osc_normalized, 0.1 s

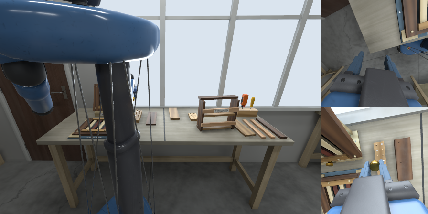R 301 -563 202, 17 -32 -93, -85 -53 2, 29. L 647 7 246, 10 -4 -99, -100 -1 -10, 63. Base. Camera -585 420 648, 47 -79 -38, -86 -51 0

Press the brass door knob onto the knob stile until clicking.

[0.071, 0.150, -0.035, 0.033, -0.017, 0.005, 1.00, 0.000, 0.000, 0.000, 0.000, 0.000, 0.000, -0.33, 0.000, 0.000, 0.000]
